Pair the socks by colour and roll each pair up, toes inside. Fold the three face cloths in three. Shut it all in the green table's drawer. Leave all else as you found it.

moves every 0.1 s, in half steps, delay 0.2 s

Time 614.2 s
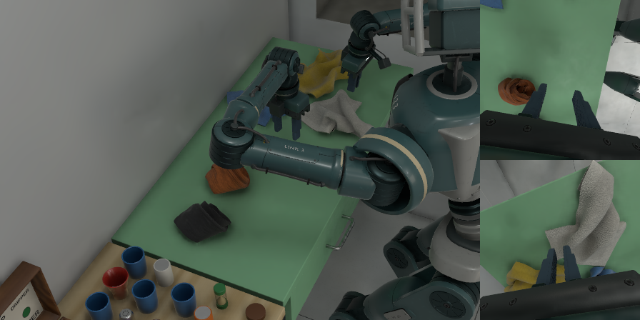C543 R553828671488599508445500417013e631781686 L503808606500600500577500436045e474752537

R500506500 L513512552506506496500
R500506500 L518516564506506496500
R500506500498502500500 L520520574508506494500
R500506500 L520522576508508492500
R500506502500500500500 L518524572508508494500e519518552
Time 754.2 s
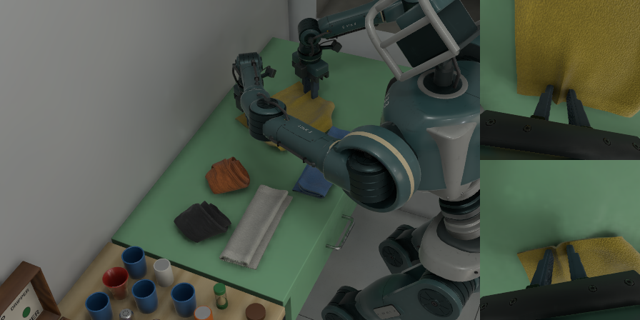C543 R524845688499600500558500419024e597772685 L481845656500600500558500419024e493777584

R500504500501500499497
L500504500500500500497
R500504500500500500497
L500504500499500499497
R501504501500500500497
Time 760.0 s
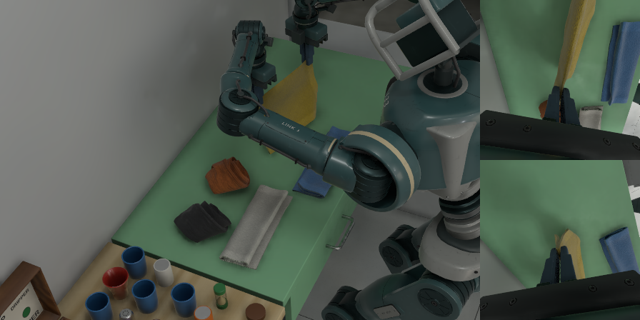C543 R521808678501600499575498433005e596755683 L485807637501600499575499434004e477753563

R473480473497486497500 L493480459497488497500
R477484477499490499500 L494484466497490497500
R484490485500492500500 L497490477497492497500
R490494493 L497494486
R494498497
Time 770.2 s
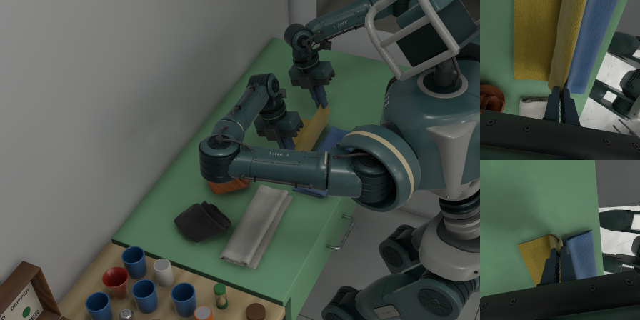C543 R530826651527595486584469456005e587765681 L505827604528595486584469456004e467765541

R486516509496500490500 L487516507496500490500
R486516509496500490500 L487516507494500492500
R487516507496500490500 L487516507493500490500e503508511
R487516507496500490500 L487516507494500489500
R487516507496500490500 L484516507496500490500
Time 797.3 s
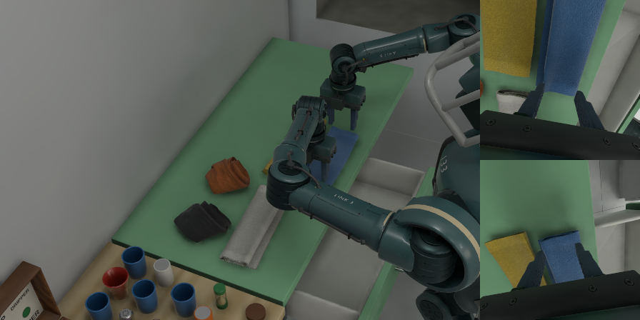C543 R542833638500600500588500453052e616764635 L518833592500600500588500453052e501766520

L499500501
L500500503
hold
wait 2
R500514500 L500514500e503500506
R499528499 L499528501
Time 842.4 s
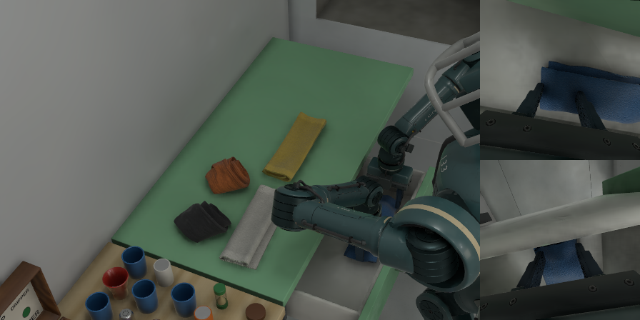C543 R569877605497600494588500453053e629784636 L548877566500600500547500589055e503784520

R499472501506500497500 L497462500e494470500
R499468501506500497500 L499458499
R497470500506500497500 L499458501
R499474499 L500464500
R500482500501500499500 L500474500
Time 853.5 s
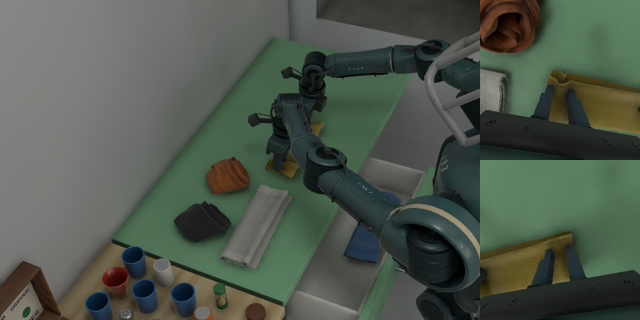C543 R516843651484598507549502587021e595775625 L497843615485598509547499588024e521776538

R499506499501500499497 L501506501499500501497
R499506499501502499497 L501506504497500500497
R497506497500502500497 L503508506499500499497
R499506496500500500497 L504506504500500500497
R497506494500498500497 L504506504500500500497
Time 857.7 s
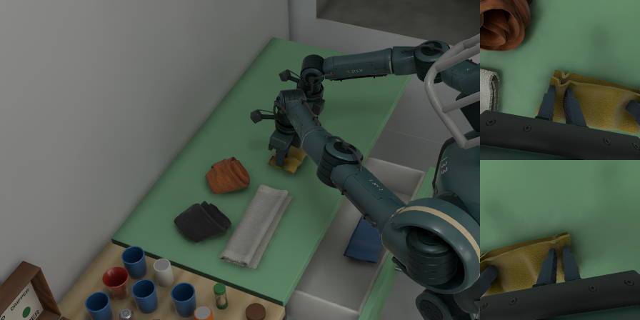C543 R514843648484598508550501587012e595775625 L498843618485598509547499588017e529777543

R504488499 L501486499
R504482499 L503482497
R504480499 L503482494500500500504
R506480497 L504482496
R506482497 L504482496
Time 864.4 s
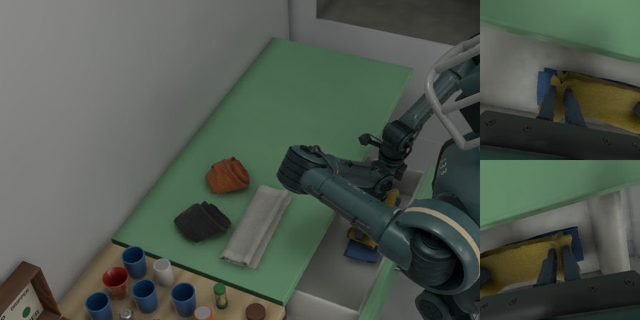C543 R563865603485599508550501587012e629781637 L546865571485598508547500588016e509765528

R501514499 L503514497
R503508500 L501508499
hold
hold
R500500500
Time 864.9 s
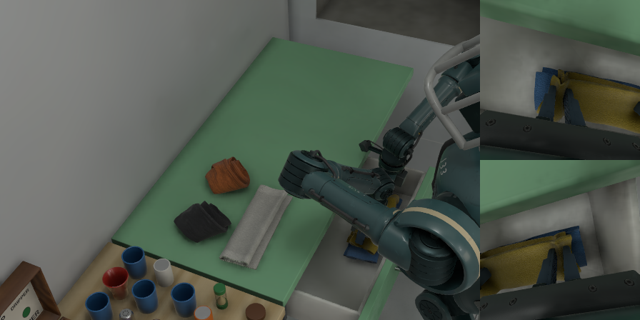C543 R564870603485599508550501587012e629783637 L546870570485598509547500588016e509769529

hold
L500500500
R500504500 L501504499
R501508499 L501508499
R503512500 L501512499
R503512500 L504514499e496518496
R503512497 L504512499e496526493
R503512497 L501510499e496526493
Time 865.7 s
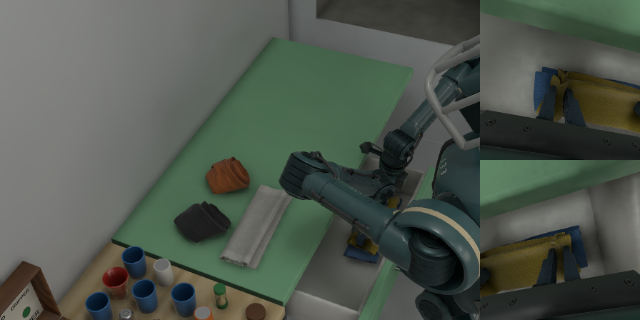C543 R564872603485598508550501587012e628784636 L546872570485598509547500588015e510770529

hold
hold
hold
hold
R506504506500500500511 L497504494500500500513
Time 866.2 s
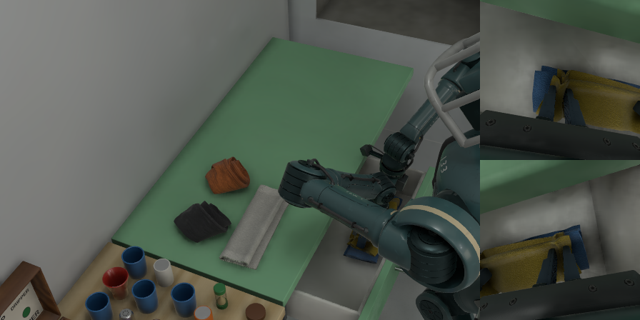C543 R564874603484598508550501587012e628784636 L547874570485598509547500588015e509775528

R507504507 L496504490
R506504506 L496504490
L497502497
hold
hold
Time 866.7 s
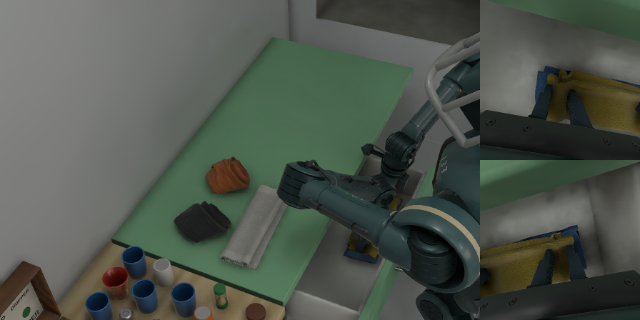C543 R565874604484598508550501587023e629784636 L546874569485598509547499588029e508775527

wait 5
R503502506501500499509 L496502493497500500512
R505502509 L495502489
L495502491500500500500
hold
hold
L499502499499500501497
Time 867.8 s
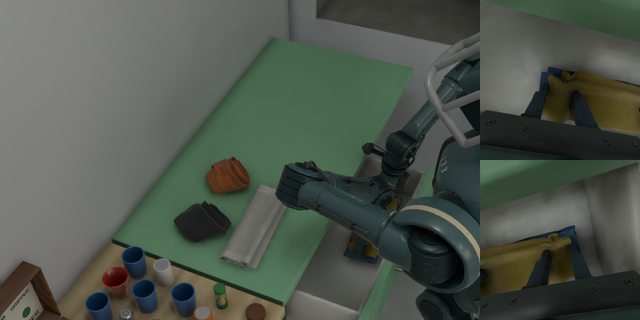C543 R566874605484598508550501587032e630784636 L546874567485599508547500588041e507775526

L499502499499500501496
hold
L499502499500500500503
hold
hold
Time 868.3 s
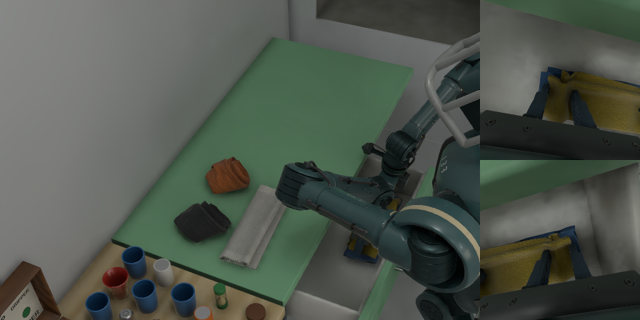C543 R565874605484598508550501587032e630784636 L546874567485598509547500588037e507775526

hold
R503502506500500500510 L497502494497500500512
R504502510 L496502490
R504502507 L497500494500500500500
hold
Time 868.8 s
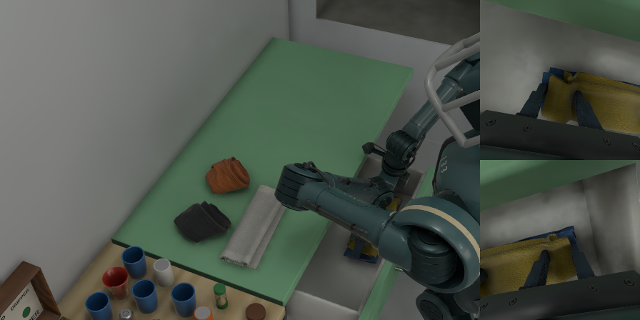C543 R566874605484598508550501587042e630784636 L545874566485599508547500588052e507775526

L499502499
hold
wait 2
R501490501 L499490499
R501478501 L499478499
R499468501 L499468499
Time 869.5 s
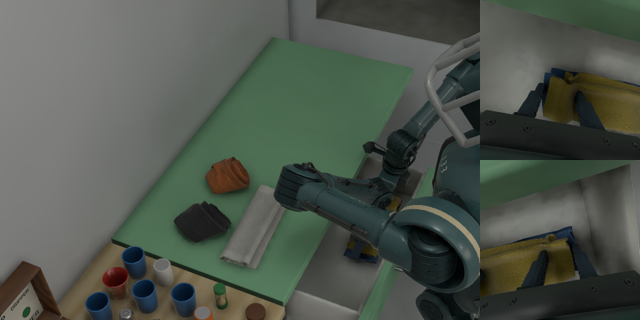C543 R566874606484598508550501587042e631784636 L545874566485599509547499588053e506775525

R497462500 L500462500
R500464500e504488501 L500464500e499470499
R500472500e503484503 L500472500
R500484500 L500484500
hold
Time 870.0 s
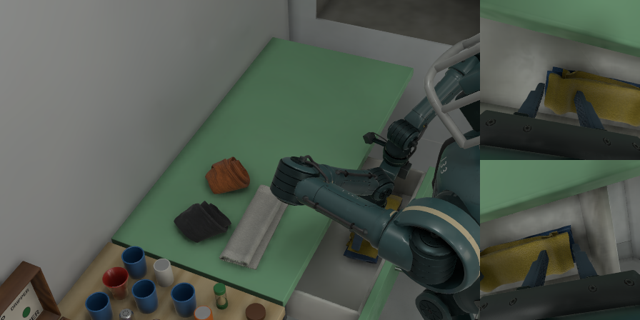C543 R566865606484598508550501587042e633780637 L545865566485598508547500588052e505768524

hold
hold
hold
L504504510500500500476
L508506523
L509506527
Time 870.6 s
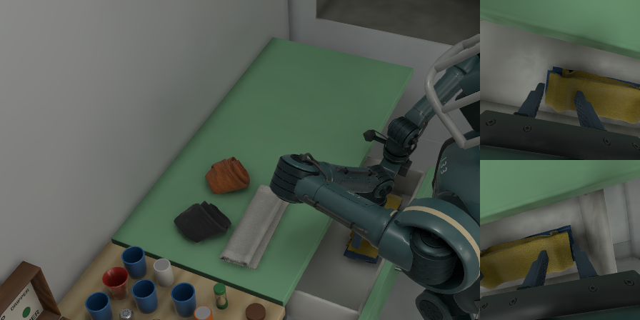C543 R566864606484598508550501587042e633778638 L545864566485599508547500588052e505767524

L509504524
L505502514
hold
hold
L500504500
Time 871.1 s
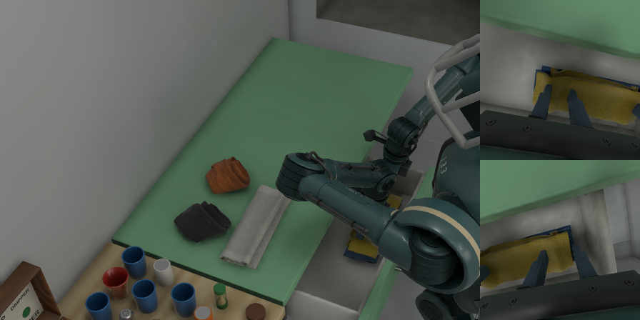C543 R566864606484598508550501587042e633778638 L547865571485599508547500588028e508769527

L500510500
L500516500
L500520500
L500520500
L500520500
L500522500
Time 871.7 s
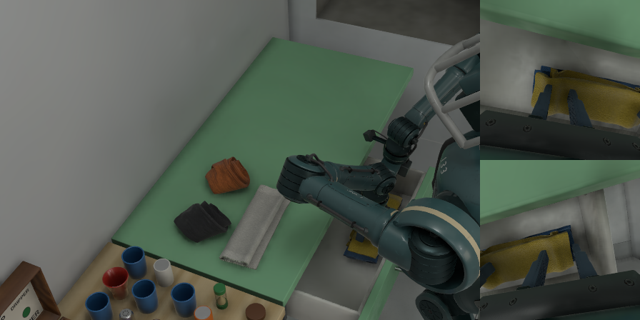C543 R566864606484598508550501587042e633778638 L547868571485599508547500588028e508771528

L500520500
L499516499
L499512499e504500504
Le504498504
hold
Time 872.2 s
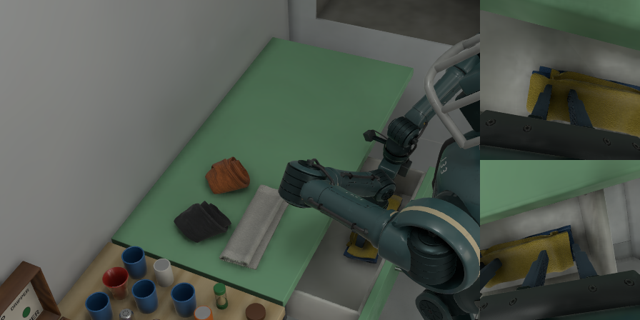C543 R566864606484598508550501587042e633778638 L547873571485599508547500588029e509775528

L500504500
hold
L499502499500500500513
L497502494
L495504489
hold
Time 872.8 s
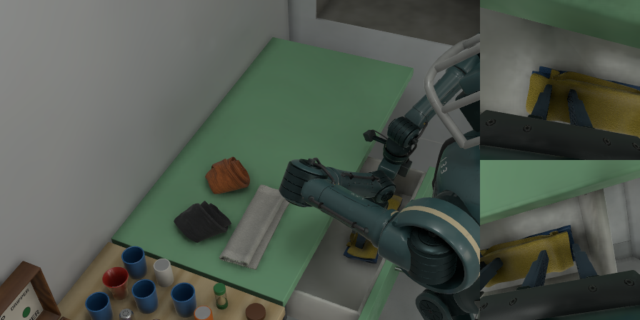C543 R566864606484598508550501587042e633778638 L547874571485599508547500588031e509775528

hold
L497502497
hold
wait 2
L497490497
L497476497
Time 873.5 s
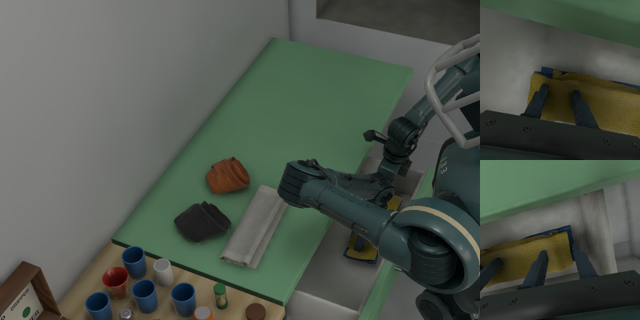C543 R566864606484598508550501587042e633778638 L546874570485599509547499588041e508775528

L497466497
L499460499
L499462499
L499470499
L500484500
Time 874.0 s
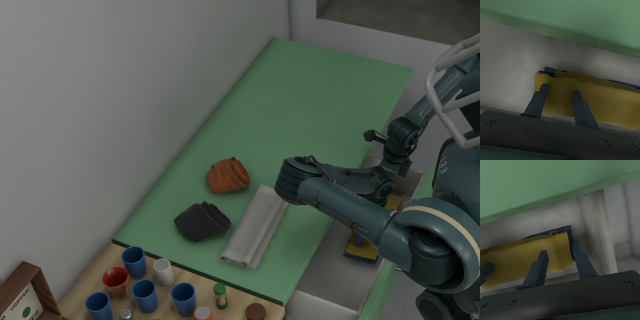C543 R566864606484598508550501587042e633778638 L546867569485599508547500588042e507770526

L500494500
hold
hold
R500494500499500499510 L500496500500500500510e501488501
R499488501 L500490500
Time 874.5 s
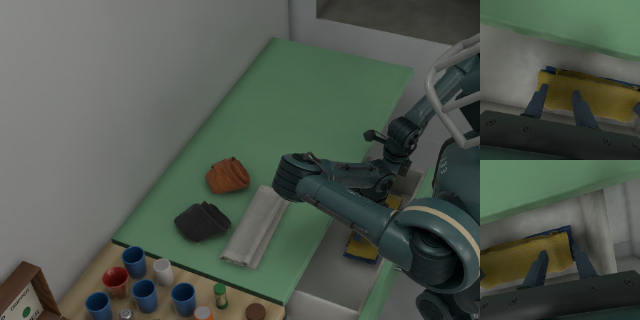C543 R566864606484598508550501587042e633778638 L546863569485599508547500588042e506767525

R499478501 L500480500
R499468499 L500468500
R499456499 L499458499
R499448499 L499450499
R496442499 L497444497
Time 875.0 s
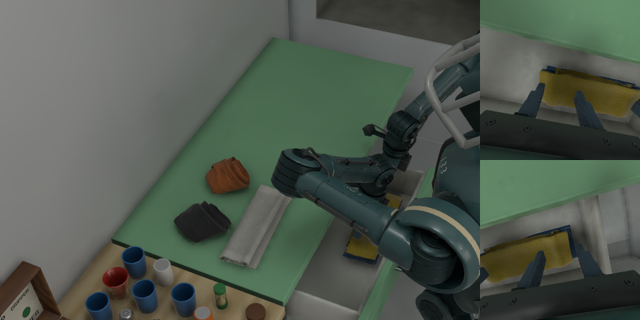C543 R566858606485599508550501587052e634776638 L546857569485599508547500588052e506764525

R494438497 L496440496
R493442496 L496446493e493462481
R487448493 L492452491e496462482
R476456487 L479458484
R461460479 L465462478
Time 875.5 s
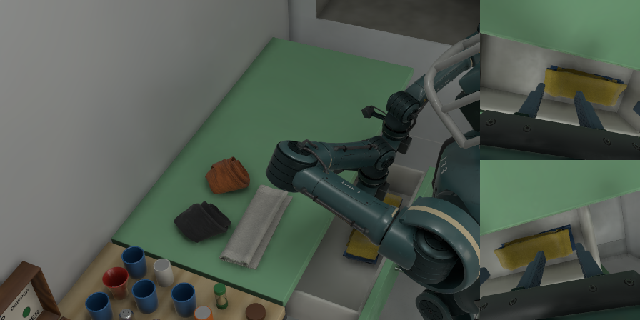C543 R565842605485599508550501587052e636769638 L545842568485598509547499588052e503754520

R445462472 L451466472
R434466469 L440470466
R426472466 L430474462
R426478466e423482477 L427478462
R427486468e423488472 L428484466
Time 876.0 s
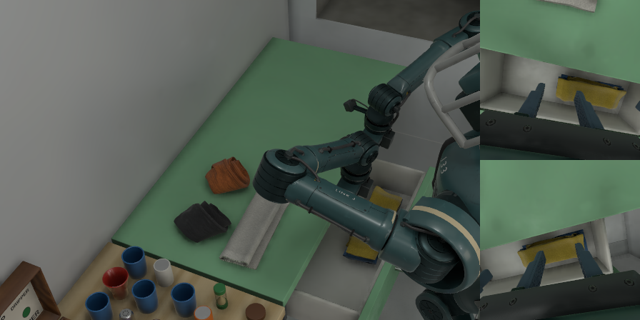C543 R551831599485599508550501587052e623764637 L532832560485599509547499588052e497747506

R431494469500498500500 L431492469
R434500472499496499500 L434496472499498499500
R434500475499496499500 L435500473497498497500e490502446
R433500473499496496500 L434500475497498497500
R433500473499496496500 L435500476497498497500
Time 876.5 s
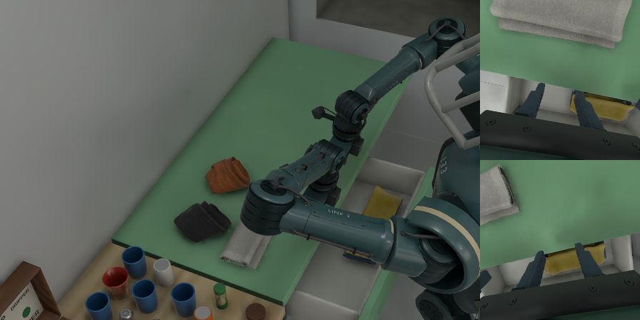C543 R532829590486599507548500588052e602763629 L513829552486599508546499589052e491746487

R431500477499496499500 L434500478497496497500
R431500480499496499500 L434502480497498497500
R431500483497496497500 L432500485499498496500
R434502486499496496500 L434502486499498496500
R435506493500496497500 L435504493499496499500e499506490
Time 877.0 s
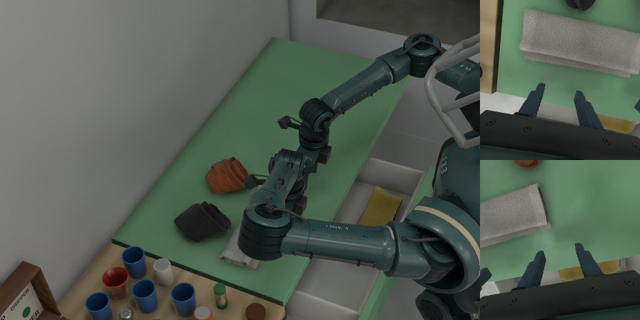C543 R513829584490599505545500589052e586765618 L495829546489599505545500589052e489749474

R438510496500496500500 L439508497499496499500e499504501
R445512500 L448512500499498499500
R450514500500498500500 L455516499499498499500
R460512502 L463514502500498500500
R470510504 L470510504500498500500
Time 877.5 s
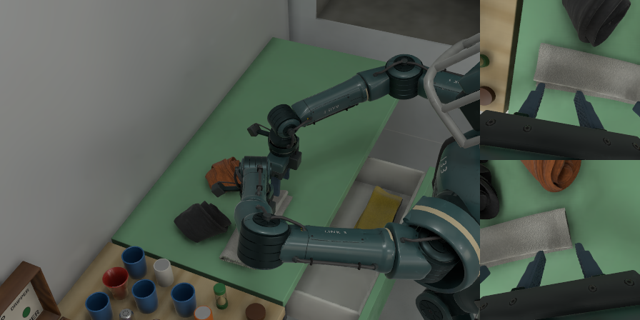C543 R496831582492600504542500591052e573768603 L478831544492600504542500591052e488752471

R480506502 L480508502
R487504501 L489504503
R493502501500498500500
L500500500
hold
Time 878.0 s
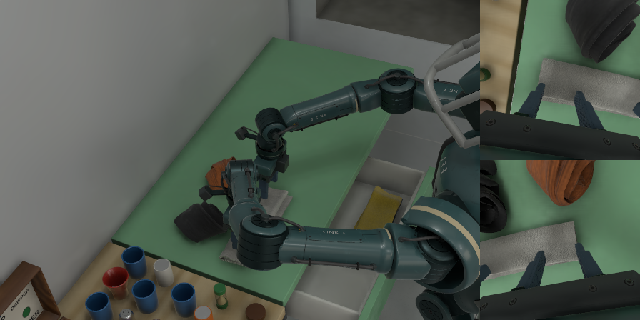C543 R490833583492600504541500591052e568771594 L472833545492600504541500591052e487754473

hold
B502500505
B505500519
B508501534
B509502540
B507502532
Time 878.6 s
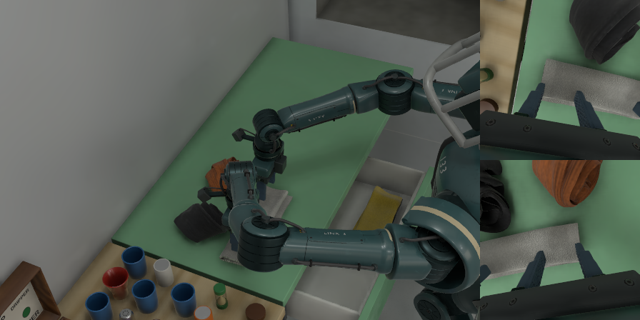C543 R487833581492600503538500592052e565771593 L471833542492600503539500592052e488754471

B504500515
hold
hold
hold
hold
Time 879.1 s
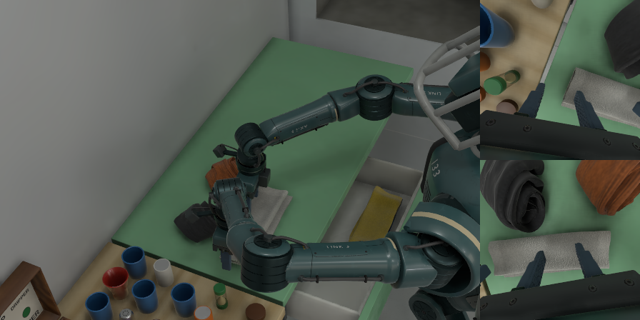C543 R478833571492600503530500595052e555771590 L466833531492600503531500595052e489754461

hold
hold
R501498502500502500540 L500500500500500500540
R502498503500504500540 L498498501500500500540
R504496505500506500540 L500496503500498500540
R503492508500510500540 L498494504500498500540
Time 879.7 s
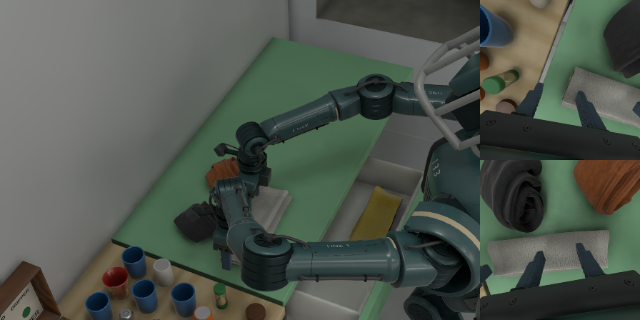C543 R479833571492600503531500595059e555771590 L466833531492600503531500595061e489754461

R506488511500514500532 L498490504500498500534
R510486513500516500500 L496488505500498500500
R511484517500520500500 L495488506501496502500
R512482519500524500500 L493486508501496502500
R513482520500528500500 L494484509500496500500
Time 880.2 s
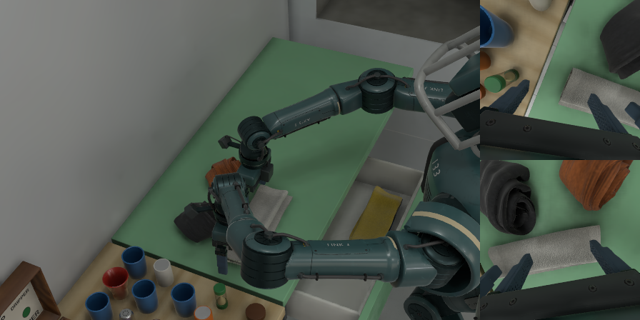C543 R481830574492600504542500591103e556770594 L465831532492600503529500596106e489754462

R514480525500530500500 L494482512498494501500
R513480527500534500500 L493482513498494501500
R515480529500536500500 L494482515501494502500
R515482526500536500500 L494484515501492502500
R515486526500536500500 L492486516500492500500
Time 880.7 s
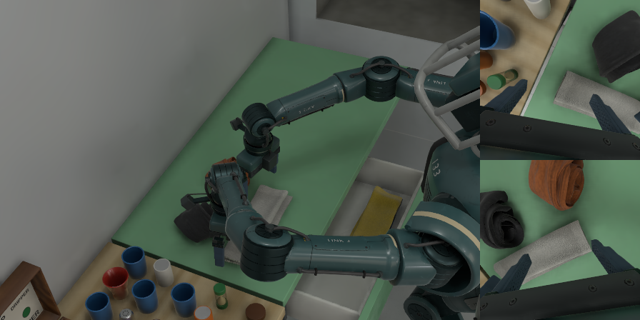C543 R484825580493600506567500575104e559766600 L463826535491600502524500597108e489752465

R513492527498536504500 L492488516500494500500
R511494527498536507500 L492490516501494502500
R510492530496536508500 L492490516500492503500
R509492531496536508500 L493490518498492501500
R507494532496536508500 L495490519500492500500
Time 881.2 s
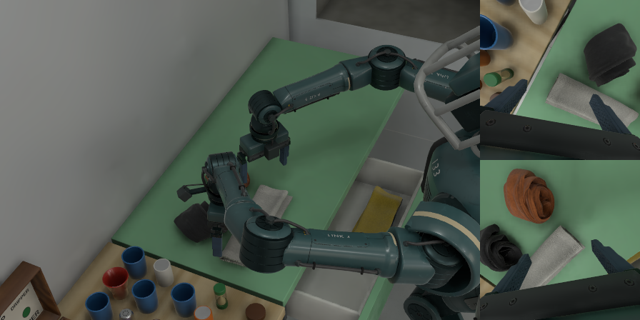C543 R488822588492599507588504547104e563764607 L462823540490599502517500599108e489751469

R509494531496536508500 L493492520501492502500
R508494530497536510500 L491492522500490503500
R506496531497536510500 L493492523500490503500
R504496532496536508500 L493494523501492502500e503492528
R502496529496536508500 L493494523500492500500e505494526
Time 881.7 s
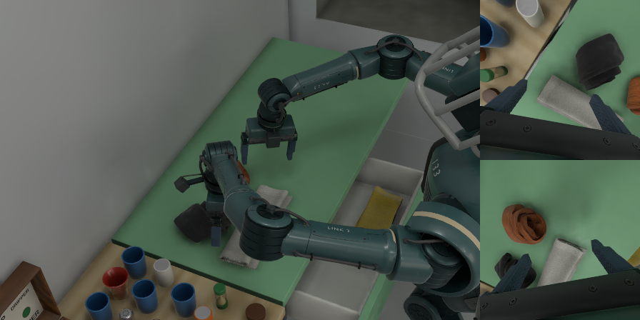C543 R490820596486599507598513514104e569762615 L460820545488599501508500600108e489750475

R499496526496534508500 L494492525501490502500
R498498524496534508500 L494496522500490503500
R496498518497536510500 L493496523500492503500
R494498515496536508500 L493496523500492500500
R491500512493534508500 L494498522500490500500
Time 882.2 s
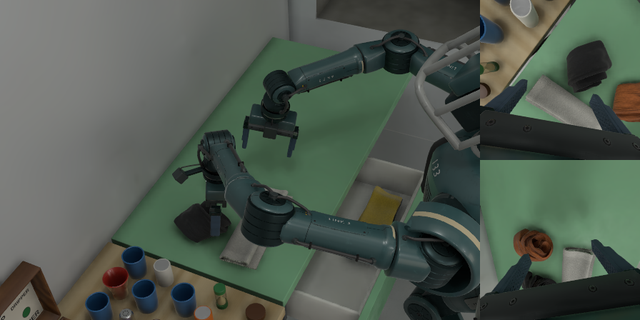C543 R490819604481598509596521480104e573762619 L458819552487599500500500600108e490749482

R490500507489532509500 L493498520501490502500
R490500503483530508500 L493500520500492503500
R486500501480530510500 L495500519500492503500
R484502502480530510500 L493500518500490503500
R484502505479530509500 L492500516501490502500
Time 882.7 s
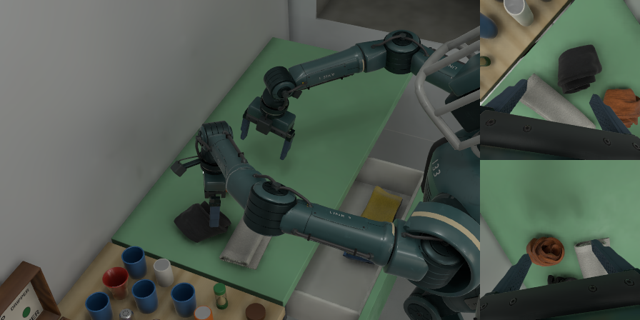C543 R488819606476597505583523449104e574763620 L456818558486599498491500600108e492751490

R482502503479528509500 L493500518500490500500
R478502501480528510500 L493500518498490501500
R478502501480530510500 L493500518500492503500
R477502500480528510500 L492502516500492503500
R477504500482526509500 L491502514501492502500
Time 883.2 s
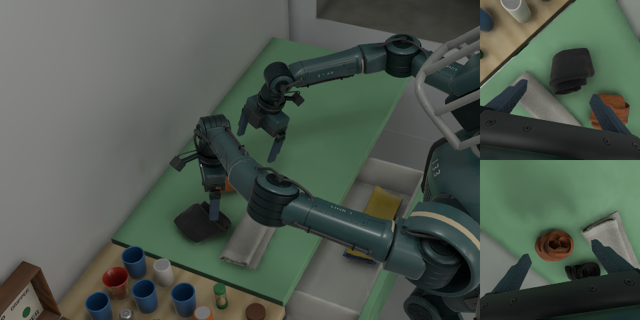C543 R482819607467594494563517424104e575767621 L454818562485599497482500598108e493752496

R476504498482526509500 L493500513501492502500
R478502497483522508500 L494500512498492501500
R480502497485520507500 L496502511498494501500
R483502498489518506500 L497502510501494502500
R485502497491514504500 L495500506
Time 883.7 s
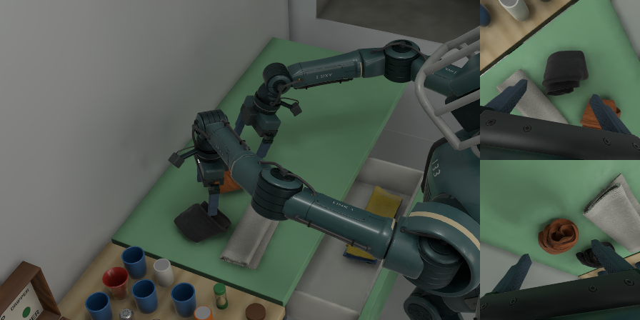C543 R476820606458590487542507409104e574770621 L452819566484599495474501597108e495755502

R488502497492510503500 L496500505500496500500
R490502497492508503500 L499502506
R494500499495506504500
R497500500498504501500 L498500501
R497500500
